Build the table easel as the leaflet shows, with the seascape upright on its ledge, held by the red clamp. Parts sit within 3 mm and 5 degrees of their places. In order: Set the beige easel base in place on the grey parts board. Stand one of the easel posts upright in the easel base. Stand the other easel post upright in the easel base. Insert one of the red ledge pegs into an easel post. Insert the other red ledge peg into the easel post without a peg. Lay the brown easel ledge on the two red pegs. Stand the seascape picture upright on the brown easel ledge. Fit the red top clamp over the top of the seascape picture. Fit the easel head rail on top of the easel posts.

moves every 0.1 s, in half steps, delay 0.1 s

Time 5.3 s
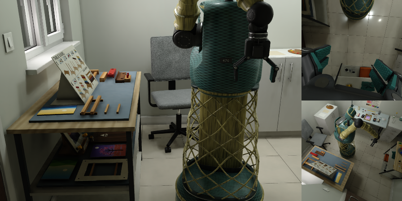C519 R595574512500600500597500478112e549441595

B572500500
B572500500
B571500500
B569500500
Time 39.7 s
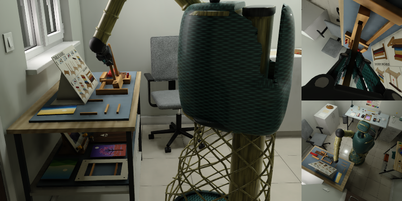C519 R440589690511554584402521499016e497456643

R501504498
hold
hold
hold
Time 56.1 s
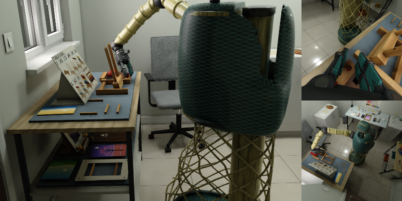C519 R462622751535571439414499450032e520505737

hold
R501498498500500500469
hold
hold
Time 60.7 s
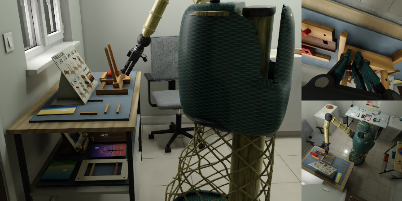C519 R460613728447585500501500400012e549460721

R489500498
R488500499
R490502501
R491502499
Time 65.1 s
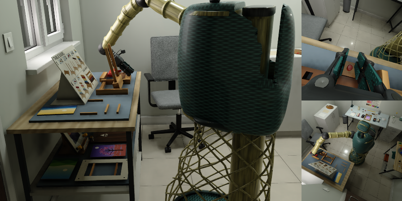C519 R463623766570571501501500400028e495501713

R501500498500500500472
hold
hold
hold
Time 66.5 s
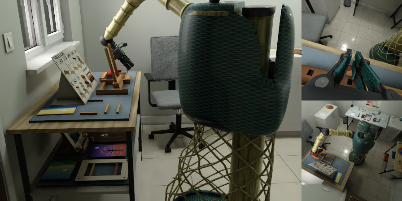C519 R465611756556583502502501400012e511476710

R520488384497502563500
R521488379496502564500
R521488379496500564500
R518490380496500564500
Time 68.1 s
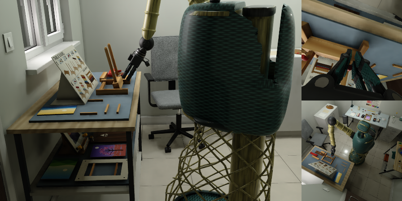C519 R464612692446584500501500400012e526448689

hold
hold
hold
hold
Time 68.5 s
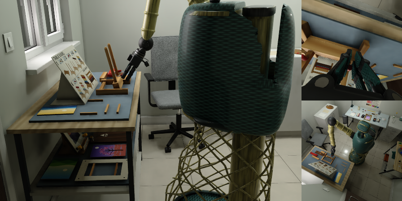C519 R463613692446584500501500400012e526448689

hold
hold
R498500499
R494502501499502497500
R492502502499502494500
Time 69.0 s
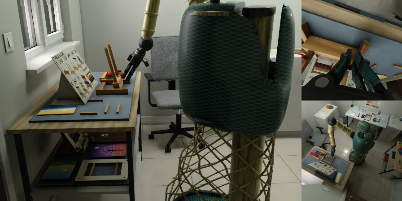C519 R463613693446584500501500400012e526448689

R490502501501500496500
R490502501
R491502499
R489502498
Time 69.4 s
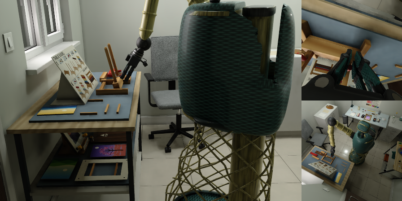C519 R461613693448586500500500400012e525449689

R487502498
R486502500
R488504499
R488504499
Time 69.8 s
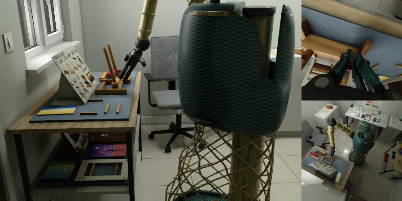C519 R459613693448586500501500400012e524449689

R487504501
R486504500
R488504499
R490502501
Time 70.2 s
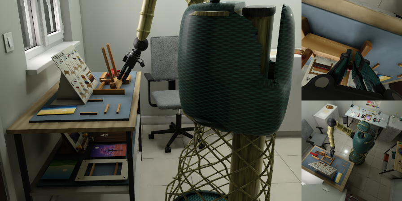C519 R456614693448586500500500400012e522450688

hold
hold
hold
R501498496501508498500
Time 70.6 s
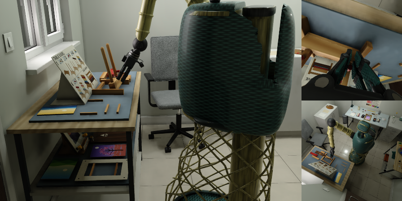C519 R456614693448585500500500400012e522451688

R503494495503514499500
R504492493504512501500
R506494494503508499500
R507498497
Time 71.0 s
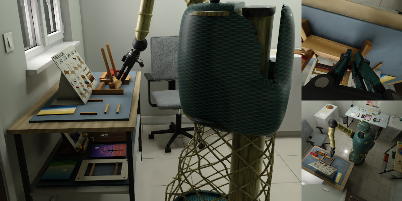C519 R456613692449586505493502400012e518448679

R505498496
hold
hold
hold
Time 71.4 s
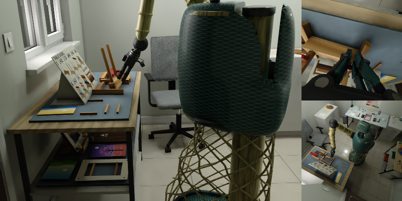C519 R457613691449586506492502400012e518448678

hold
hold
hold
R497500501498496499500
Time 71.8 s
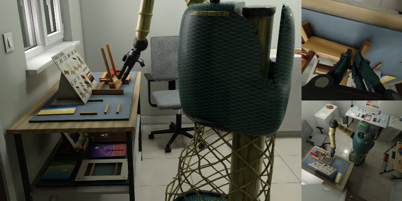C519 R457613691449586506492502400012e518448678

R494500501498492499500
R493500503498494499500
R493502500
R489502498
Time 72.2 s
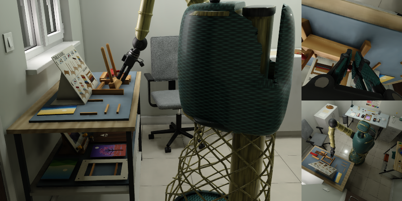C519 R456613692449586503496501400012e520449682

R489502498
R490500501
R490500501
R490502501
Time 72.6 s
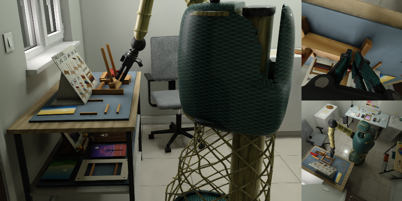C519 R454613692449586503496501400012e519449682

R490502501
R491502499
R491502499
R490502501
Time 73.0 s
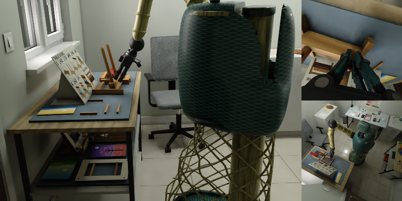C519 R452614692449586503496501400012e518450682

R490502501
hold
hold
hold
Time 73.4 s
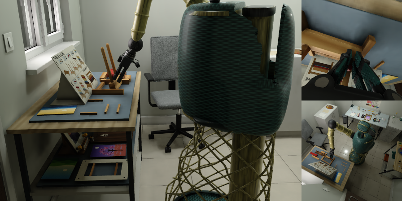C519 R450614692449586503496501400012e517451682

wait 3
R500500500
hold
hold
R500500500500500500516
hold
hold
R500500500
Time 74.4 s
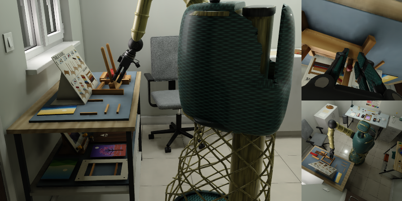C519 R450614692449586503496501400028e517451683

R506492499
R514476500
R523460501
R529452503
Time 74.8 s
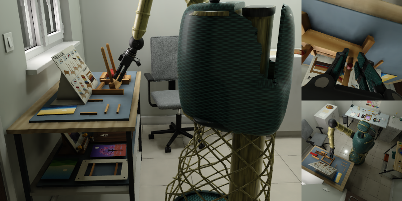C519 R453610692449586503496501400028e523447683

R532460524505490496505
R532476557517472489500
R528492588524456482510
R523498609529448478500
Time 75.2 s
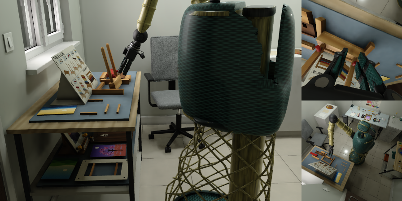C519 R460604703455589503515511402039e537444692

R516502621530444477506
R503506625528440476500e571556624
R488512622524440475506e558574625
R476516619521442476500
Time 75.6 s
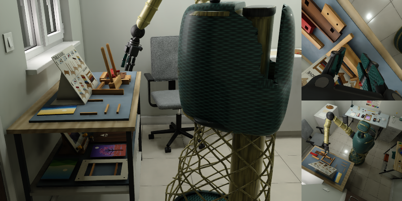C519 R462605730470595505559522422051e553456718

R467518618520442477506
R462520614517442478500
R461522613516442477505
R460522615513440477500
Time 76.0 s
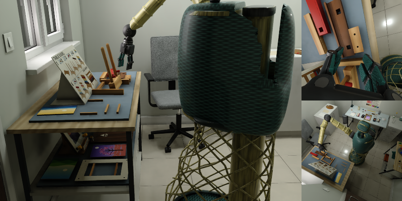C519 R455609756485599507589516458062e555476737

R461522606510442478504
R465518597507444478500
R470524574504456483500
R480536544503476492500
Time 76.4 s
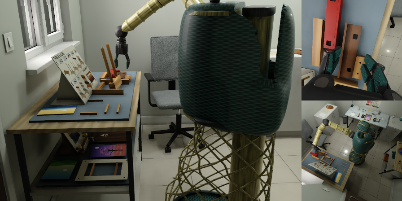C519 R449614778499600507600501497067e547493745

R488540521504492498500
R494530506
R497516498502500501503
R498506496502500501503
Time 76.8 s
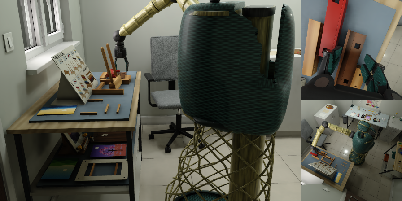C519 R447621781500600509600500501069e543497745

hold
R499500497
hold
hold
hold
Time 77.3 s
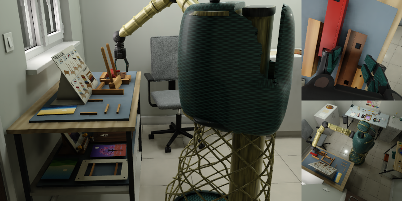C519 R447622781500600509600500501070e542497745

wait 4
R499496497
hold
hold
hold
R501512498
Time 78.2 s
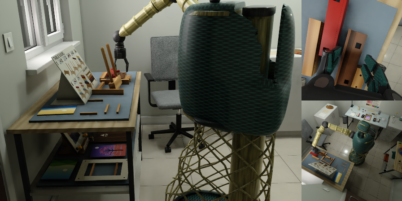C519 R447622780500600509600500501069e542497745

R501524498e499520509
R500530500e496522509
R500532500497500501500e492518504
R499528497e491516503
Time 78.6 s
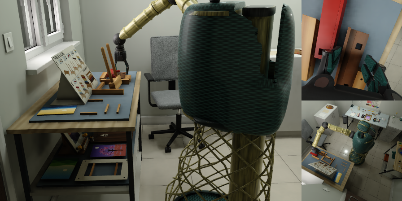C519 R447628781500600508600500501069e541501746

R501522496
R501512498
R501504498
hold
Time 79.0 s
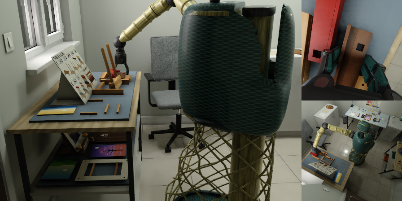C519 R447631780499600508600500501070e540502747

R499498497500500500460
R498498499500500500460
R500498500500500500460
R501500498500500500490
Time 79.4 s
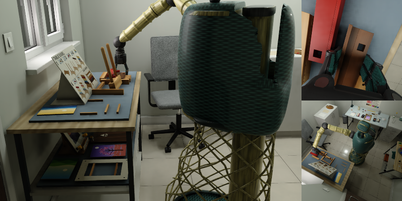C519 R447631780499600508600501501060e540502747

R501498498500500500490
R501498498500500500490
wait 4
R498480499
R498458499
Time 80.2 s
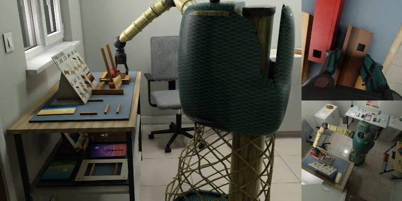C519 R447630780499600508600501501060e540502747

R499440497
R501436496500502500500
R498436492500510500500
R497440486500520500500e511468488
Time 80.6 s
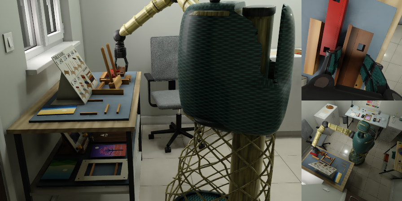C519 R447617780499600508600501498060e544494745

R494432472498542499500
R493422460496564499500
R492412451497576501500
R491410448498578499500
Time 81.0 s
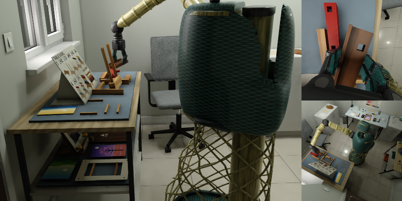C519 R446601772502600506590501456060e543482737

R489408447498578496500e486434445
R490410450498580496500
R490410450499580497500
R491410448499578497500
